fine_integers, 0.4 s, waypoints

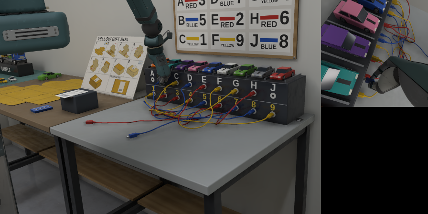R 582 376 100, 11 66 -74, 5 -75 -66, 0, tips 13 38 124, 17 58 126, 6 45 63. Base. Camera -28 -909 407, 41 87 -28, 89 -44 -7
58198,37601,9992,-24095,-54,-1580,0,1264,3788,12393,1669,5781,12579,648,4481,6274,0,0,0

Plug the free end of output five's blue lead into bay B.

58467,37788,10078,-24211,410,-1456,0,1863,6353,11269,2084,3189,11392,643,4484,6325,8,0,-1
